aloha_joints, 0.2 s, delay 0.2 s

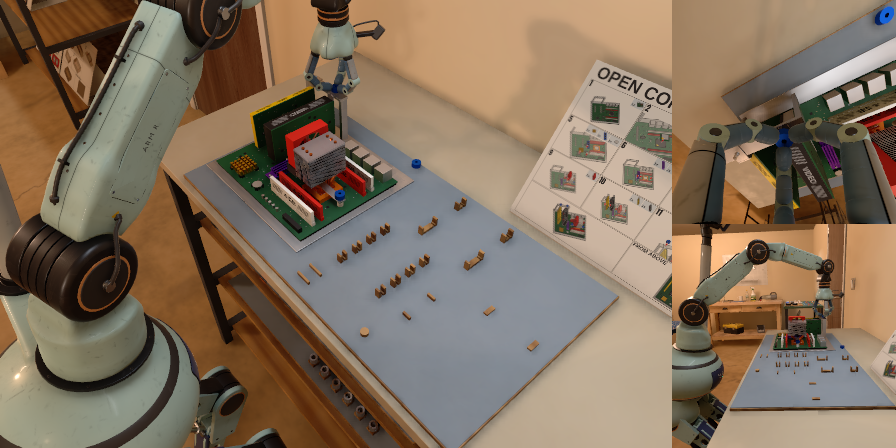R joints -19 35 62 -3 73 167, 563 198 128, 0 0 -100, -84 -54 0, 14, tips 0 -15 131, 13 7 132, -14 8 131. Torso joints 208. Base. Camera -37 -581 726, 42 56 -71, 78 -63 -4
[-0.339, 0.607, 1.088, -0.057, 1.278, 2.920, 0.10, 0.000, -0.015, 0.131, 0.013, 0.007, 0.132, -0.014, 0.008, 0.131, 0.208, 0.000, 0.000, 0.000]

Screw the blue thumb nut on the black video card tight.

[-0.339, 0.607, 1.086, -0.057, 1.280, 2.837, 0.12, 0.000, -0.017, 0.131, 0.016, 0.008, 0.132, -0.015, 0.009, 0.131, 0.208, 0.000, 0.000, 0.000]
